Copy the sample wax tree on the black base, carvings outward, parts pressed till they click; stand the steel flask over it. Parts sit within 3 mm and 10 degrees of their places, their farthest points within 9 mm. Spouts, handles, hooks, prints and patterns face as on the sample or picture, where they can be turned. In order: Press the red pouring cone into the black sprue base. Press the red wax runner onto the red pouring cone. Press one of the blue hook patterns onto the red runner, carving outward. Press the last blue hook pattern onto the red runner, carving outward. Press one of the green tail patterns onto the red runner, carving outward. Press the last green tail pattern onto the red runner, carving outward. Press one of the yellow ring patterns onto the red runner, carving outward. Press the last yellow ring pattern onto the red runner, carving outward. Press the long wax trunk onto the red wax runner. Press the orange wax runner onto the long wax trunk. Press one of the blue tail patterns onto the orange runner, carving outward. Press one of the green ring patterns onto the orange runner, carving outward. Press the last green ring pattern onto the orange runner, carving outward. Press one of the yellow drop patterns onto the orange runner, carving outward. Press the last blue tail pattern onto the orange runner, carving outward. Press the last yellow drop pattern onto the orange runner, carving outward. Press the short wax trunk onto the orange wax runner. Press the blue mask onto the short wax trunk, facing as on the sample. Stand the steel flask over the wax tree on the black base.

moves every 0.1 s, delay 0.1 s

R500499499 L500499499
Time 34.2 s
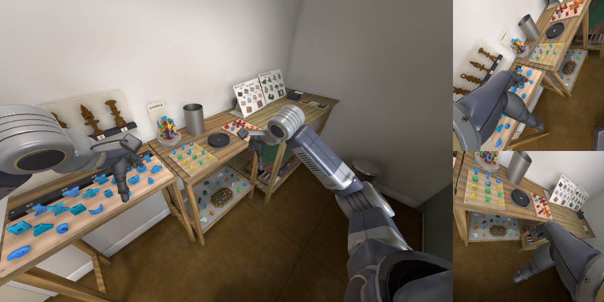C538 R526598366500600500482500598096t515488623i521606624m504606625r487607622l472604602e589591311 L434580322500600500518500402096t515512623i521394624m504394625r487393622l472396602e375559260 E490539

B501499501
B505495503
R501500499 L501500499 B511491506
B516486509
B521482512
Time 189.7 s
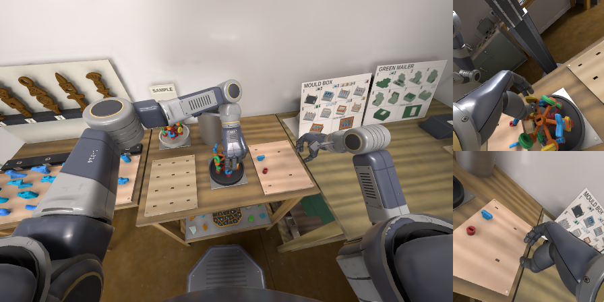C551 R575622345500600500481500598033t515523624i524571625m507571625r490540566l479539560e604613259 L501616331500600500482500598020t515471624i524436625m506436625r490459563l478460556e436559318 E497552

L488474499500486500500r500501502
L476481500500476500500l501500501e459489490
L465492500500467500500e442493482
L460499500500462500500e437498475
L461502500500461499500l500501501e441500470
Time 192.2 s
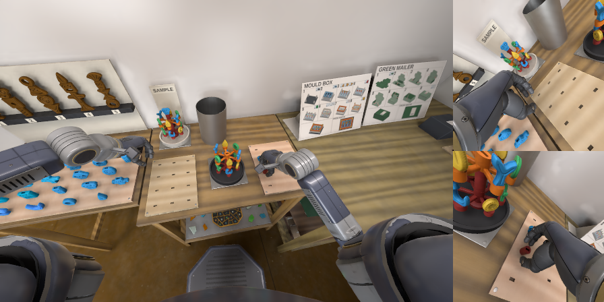C551 R541641339500600500481500598033t515523624i524571625m507571625r490540566l479539560e590624259 L424617334500600500484500401020t515471624i524436625m506435625r490460566l478461560e373546247 E497552

L500500499
hold
Rt500504500i500496500m500495500
R501499499
Rt500504500i500496500m500495500
Rt500503500i500496500m500495500
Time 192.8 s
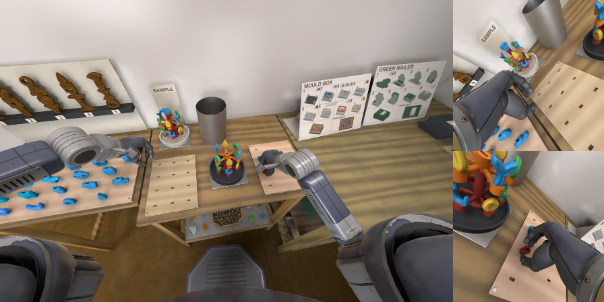C551 R541641339500600500481500598026t515526624i524567625m507567625r490540566l479539560e590624259 L424617334500600500484500401020t515471624i524436625m506435625r490460566l478461560e373546248 E497552

Rt500503500i500496500m500495500
Rt500503500i500496500m500495500
Rt500504500i500496500m500495500
Ri500496500m500495500
Rt500499500i500496500m499500500
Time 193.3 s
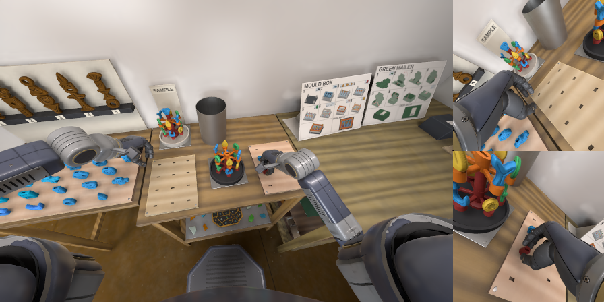C551 R541641339500600500481500598015t515530624i524561625m507560626r490540566l479539560e590624259 L424617334500600500484500401020t515471624i524436625m506435625r490460566l478461560e373546248 E497552

Ri500496500m500500499
R501500499t500503500i499500500m500498499
Rt501509498i499498499m500495498r500500498l500500498
Rt501512497i499497498m500494498r500500497
Rt501510497i499495498l501500497
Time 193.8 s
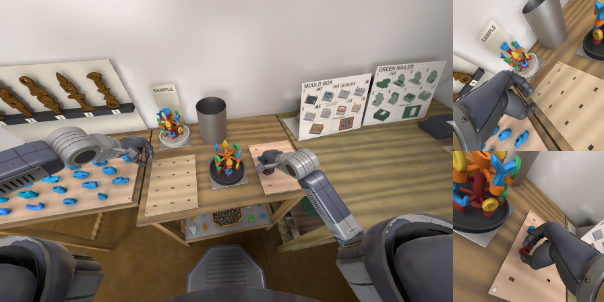C551 R541641339500600500481500598013t515531624i523559625m506559625r490540565l479539559e590624259 L424617334500600500484500401020t515471624i524436625m506435625r490460566l478461560e373546248 E497552

Rm500494498r500500497
Rt500509498r500500497l501501497
R500496499r500500497
R500489499r500500497l500500498
R496478499r500500497l500500498
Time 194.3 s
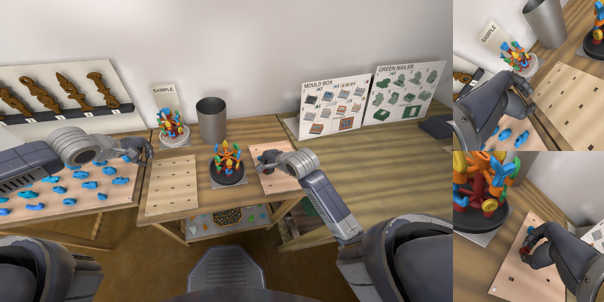C551 R541640339500600500481500598012t515531624i523559625m507559625r491540561l479540555e590624259 L424617334500600500484500401020t515471624i524436625m506435625r490460566l478461560e373546248 E497552

R488466500
R480457502i500496499r499501498l500501498
R475454503
R472453502e495469562
R470453502i499497499r500501499l500501499e489464561
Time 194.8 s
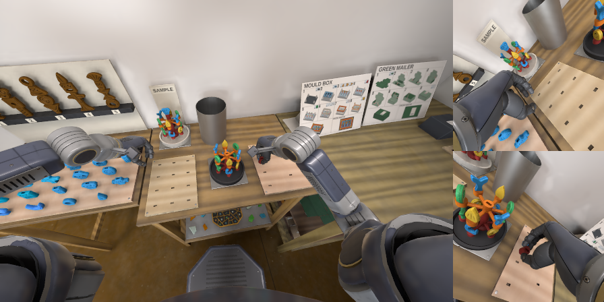C551 R531619340500600500482500598012t515531624i524558625m507559625r490541558l479540552e591616280 L424617334500600500484500401020t515471624i524436625m506435625r490460566l478461560e373546248 E497552

R470453502e486457558
R470453502e490444554
R470453502m499494497r500501499e492435547
R470453502e490431538
R468463502e485437528
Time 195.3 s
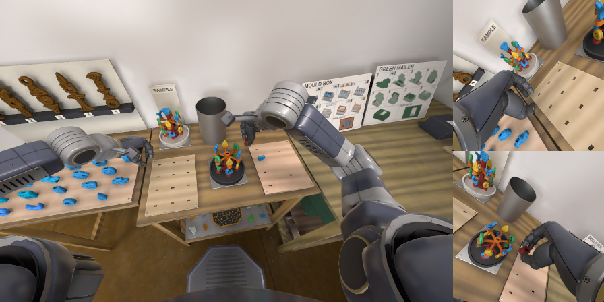C551 R516596341500600500482500598012t515531624i524559625m507559625r490542557l478541551e585589311 L424617334500600500484500401020t515471624i524436625m506435625r490460566l478461560e373546247 E497552

R465479502e483449519
R469504502e488470510
R481532502t499510497m500494498r500501500e497499501
R492546501t499512497i499496499m500493498e503520496
R498545499t500513496i499495499m500492497e506526494
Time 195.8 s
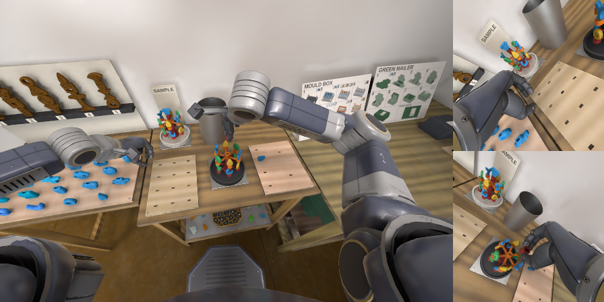C551 R500595343501600500482501598012t515531624i524559625m506559625r490542556l478541551e579569320 L424618334500600500484500401020t515471624i524436625m506435625r490460566l478461560e373546247 E497552

R500535499t500514496i499495498e505520495
R501523499t500511496i499496498m499492496
R501512498t500509497i500497499m499493497
R501504498
R501501499m500494497
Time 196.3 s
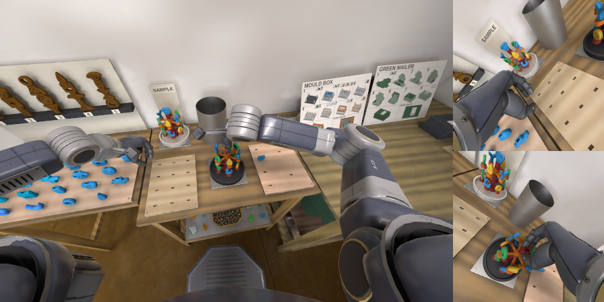C551 R499609343500600500481500598012t515531624i524559625m506558625r490543556l478541551e580577317 L424617334500600500484500401020t515471624i524436625m506435625r490460566l478461560e373546247 E497552

hold
hold
R501500500500498500500
R502502501500497500500
R502504500
